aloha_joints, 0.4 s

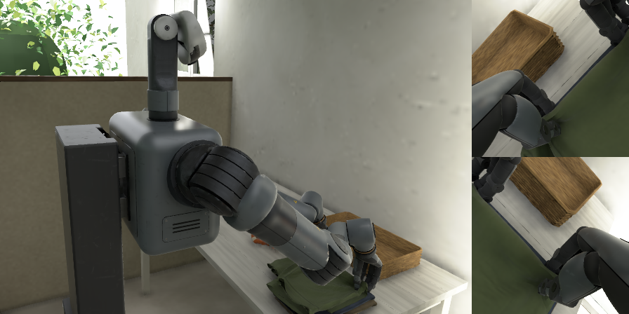R joints 46 16 -54 57 32 -55 36, 667 -59 858, -18 -5 -98, 96 20 -19, 3, tips 18 34 124, 24 53 126, 6 53 126, -13 49 120. L joints 52 30 -71 65 45 -49 46, 664 104 859, -18 3 -98, -97 18 19, 3, tips 16 -37 123, 24 -57 126, 6 -56 126, -13 -51 122. Torso joints 783. Base. Camera -213 -771 1548, 48 84 -27, 87 -49 4
[0.903, 0.519, -1.244, 1.136, 0.783, -0.855, 0.804, 0.03, 0.016, -0.037, 0.123, 0.024, -0.057, 0.126, 0.006, -0.056, 0.126, -0.013, -0.051, 0.122, 0.808, 0.284, -0.950, 0.991, 0.563, -0.966, 0.635, 0.03, 0.018, 0.034, 0.124, 0.024, 0.053, 0.126, 0.006, 0.053, 0.126, -0.013, 0.049, 0.120, 0.783, 0.000, 0.000, 0.000]

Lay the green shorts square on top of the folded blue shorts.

[0.908, 0.516, -1.242, 1.128, 0.788, -0.856, 0.799, 0.00, 0.022, -0.074, 0.104, 0.022, -0.030, 0.113, 0.006, -0.042, 0.118, -0.013, -0.048, 0.121, 0.814, 0.281, -0.949, 0.979, 0.569, -0.962, 0.628, 0.00, 0.023, 0.074, 0.104, 0.022, 0.028, 0.113, 0.006, 0.038, 0.118, -0.012, 0.046, 0.119, 0.783, 0.000, 0.000, 0.000]
